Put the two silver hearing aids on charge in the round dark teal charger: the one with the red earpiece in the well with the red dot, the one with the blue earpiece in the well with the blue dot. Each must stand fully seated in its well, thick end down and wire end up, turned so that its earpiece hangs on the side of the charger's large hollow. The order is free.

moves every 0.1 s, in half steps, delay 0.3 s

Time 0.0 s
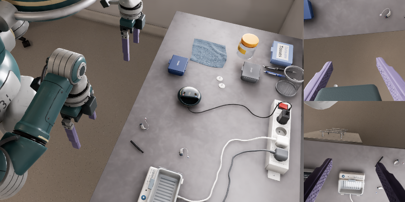C553 R464664347500600500531500595080e440619299 L490671431500600500469500405080e441620456

hold
R500504500 L500504500
R500516500e500516500 L500516500e500516500
R500534500e500534500 L500534500e500534500
R500550500e500548500 L500550500e500548500
R500560500e500556498 L500560500e498552500
R500558500e500556498 L500560500e498552500
R500554500e500554498 L500554500e498552500
R500552500e500552500 L500552500e500552500
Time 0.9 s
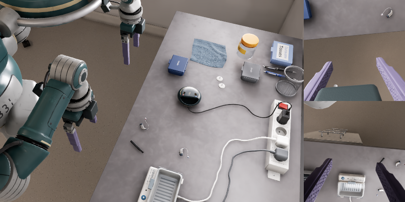C553 R464671347500600500531500595080e440627299 L490678431500600500469500405080e441627456

R500552500e500552500 L500550500e500552500
R500552500e500552500 L500552500e500554500
R500544500e500548502 L500544500e500552500
R500530500e500536502 L500532500e500542500
hold
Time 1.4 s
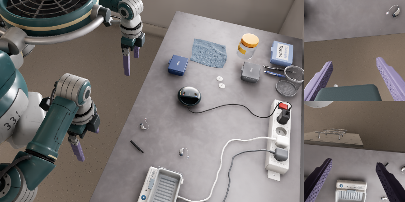C553 R464684347500600500531500595080e440639299 L490692431500600500469500405080e441640456

hold
hold
hold
hold
R506504498506502496460e497498484 L516506499500496494475
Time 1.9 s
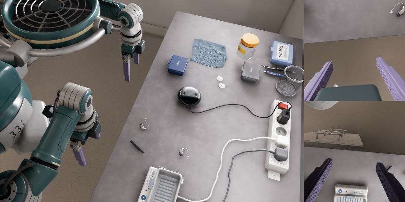C553 R464688347500600500531500595080e440644299 L490696431500600500469500405080e441645456

R516508497516504491460e492500462 L536510497501492486500
R530514493531508481460e483514431 L570518493501484474500
R542518490543512476460 L598524492501478464500
R551520488551514470460 L618530491502474456500
R555520488557514468461 L629530489500474450500
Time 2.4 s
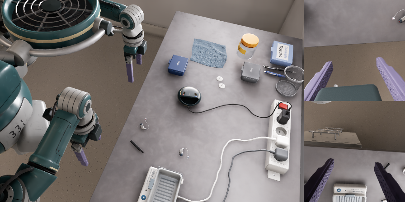C553 R467690346506599509533489594065e438644293 L496698431508600501474503403072e442645455

R555520486559514468500 L631528489498474448500
R553518486559514470500 L631528489496474448500
R553516486559512472500 L630526491494474448500
R551514486561510473500 L626526491492476450500e546514458
R551512484559510474500 L612528493492478454500
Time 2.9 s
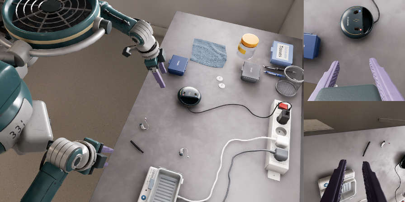C553 R479695343532581549534442574020e427660272 L525705428543590506497508400055e450646450

R547510484555510476500 L592530492494482462500
R539508486543508480500 L558532494497490474500
R527506487531506485500 L530524495499496486500
R514502495516504493500 L510514500
hold
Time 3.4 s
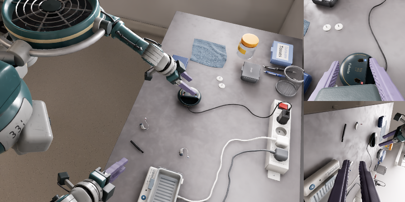C553 R490697340549545575524411538017e413677267 L549712426568573511515501401055e459651440

hold
R500500500
L500500500
L504504500
L514512501500498498500
L524522501
L534532501
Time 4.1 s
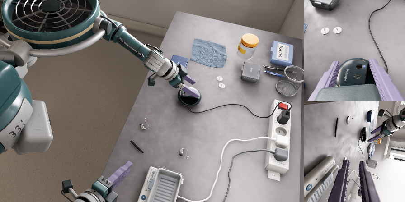C553 R492698339552538577521407531017e412680268 L550714426570571511515500401055e460652439

L536536501498500500500
L536536503
L526530505
L514520503
L498512500
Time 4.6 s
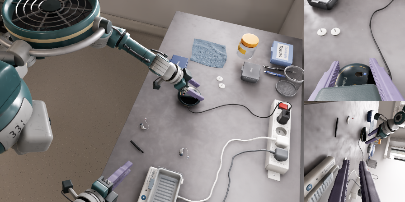C553 R492698339552538577521407531017e412680268 L557720427570571511516500401055e465658430

L486504497
L474504497
L468504497
L466504495
L466504495
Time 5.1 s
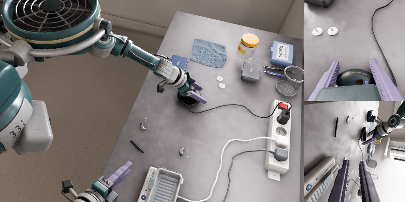C553 R492698339552538577521407531017e412680268 L558724427570570511516500401055e465659429

L468502495e487484525
L474502497e489488520
L482502497
hold
hold
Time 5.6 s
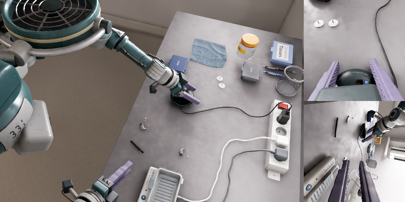C553 R492698339552538577521407531017e412680268 L551724426570570511516500401055e462656436

L498502498500500500500
hold
hold
L498502500
hold
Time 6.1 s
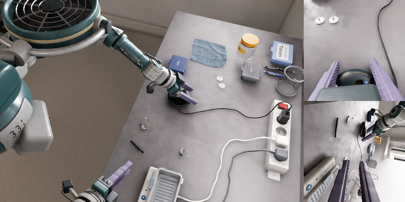C553 R492698339552538577521407531017e412680268 L549724425570570511516500401055e461656437

L494502500
L488502498
L480504497
L472504497
L466502495
L462504494
L462504494
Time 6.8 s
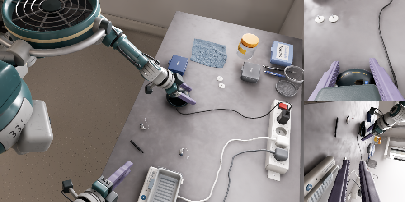C553 R492698339552538577521407531017e412680268 L547724425570570511516500401055e459656439

L464504495500500502500
L462504494
L462504494
L462504494
L466504497
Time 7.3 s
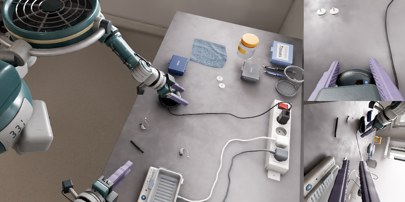C553 R492698339552538577521407531017e412680268 L539724424570570511515500401055e455655445

L474504497
L482504497
L488500498
L490494500
L484480497
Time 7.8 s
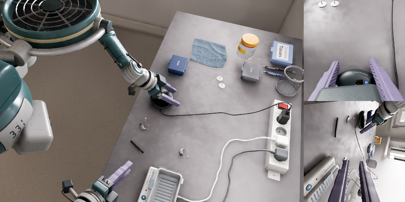C553 R492698339552538577521407531017e412680268 L532724423570570511515500401055e452655448

L476464497
L468454495
L464456495
L468462495
L476472497
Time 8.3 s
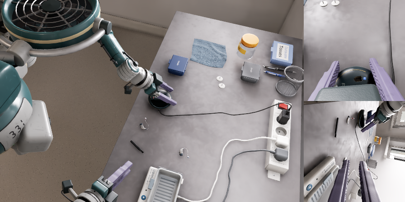C553 R492698339552538577521407531017e412680268 L528719422570571511516500401055e449653451

L488484498
hold
L500500500
hold
hold
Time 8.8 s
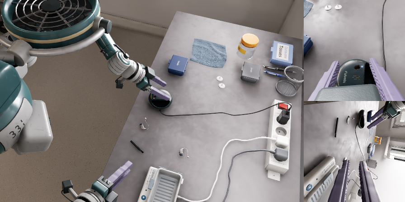C553 R492698339552538577521407531017e412680268 L522712421570571511516500401055e445652454

L500492500
L502482494500502502460
R498500500500502498500 L507470476500506504460
L512466452500512506460
R498502500500502500500 L519474419502518510500e547484466
R498502498500502500500 L528484393501526514460e564484447
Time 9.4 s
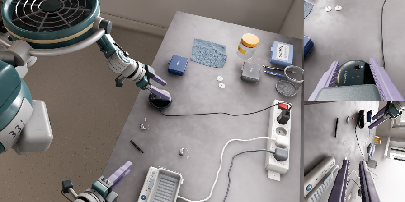C553 R492698339552538577521407531017e411680268 L522709420569571510514500401055e445651454

R498502498500504500500e496502498 L533490375501530516467e573480429
L531494369501530518500
R498500500500504500500 L530492367501530518500
R498500500 L529494369501532518500
R496502500500502500500 L529498377499530516500
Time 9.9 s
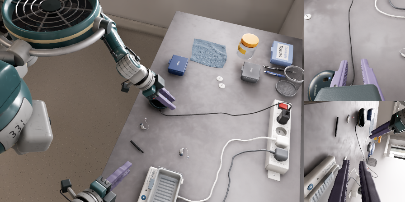C553 R491698339554537575522407531017e410680267 L529706396562579498495502400015e459647441

R496502500500502500500 L529506389499526514500
L523522419500520510500
R498500500500502500500 L520536447500512506500
R498500500500502500500 L513538479500506502500
L508530492
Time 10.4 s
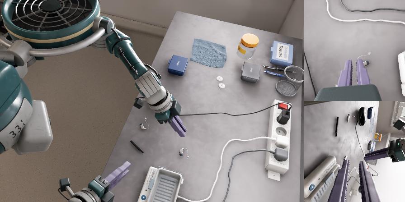C553 R491698339556537574522407530017e409680267 L535706368549586486473500404007e470647418

L504518500
hold
hold
hold
L508508498
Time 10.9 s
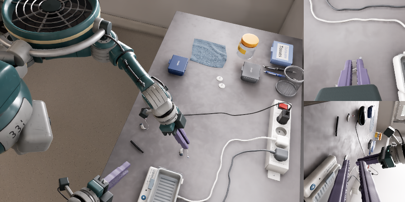C553 R490698339556537574522407530017e409680266 L537712365548587485470500405007e471651414

L516518495500498500500
L524532491
L528542489
L526546491
L524542493
L518534495
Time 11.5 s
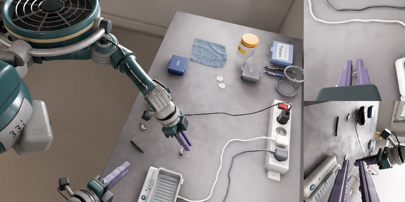C553 R490698339556537574522407530017e409680266 L540716364548587486471500404007e471655408

L514526497
L510518496
L506512498
L500508500
L494502502
